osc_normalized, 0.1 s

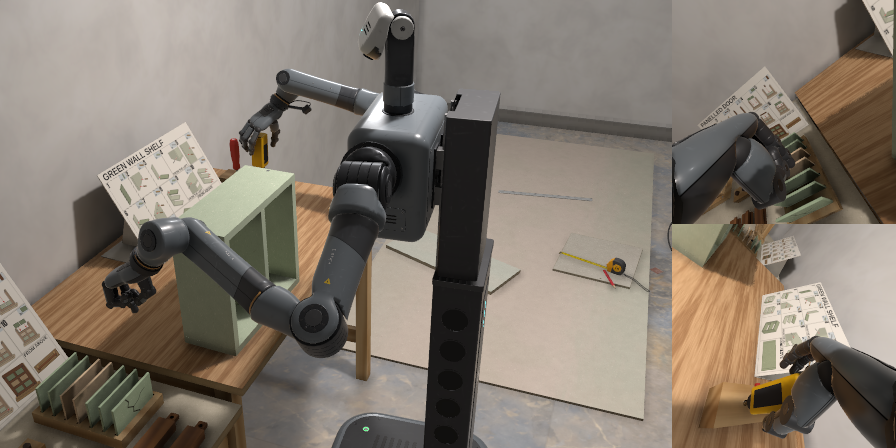R 593 -522 190, 22 -12 -97, 58 81 3, 70, tips 17 3 124, 27 89 125, 6 91 125, -16 90 121. L 520 382 203, 0 2 -100, -100 0 0, 0, tips 23 -44 81, 23 -47 124, 6 -44 75, -13 -40 67. Base. Camera -255 1461 1092, 26 -84 -48, -96 -29 -1

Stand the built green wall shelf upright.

[-0.022, 0.011, 0.097, 0.000, 0.000, 0.000, -0.46, 0.000, 0.000, 0.000, 0.000, 0.000, 0.000, 0.000, 0.000, 0.000, 0.000, 0.000, 0.000, 0.000, 0.000, 0.000, 0.000, 0.000, 0.000, 1.00, 0.000, 0.000, 0.000, 0.000, 0.000, 0.000, 0.000, 0.000, 0.000, 0.000, 0.000, 0.000, 0.000, 0.000, 0.000]
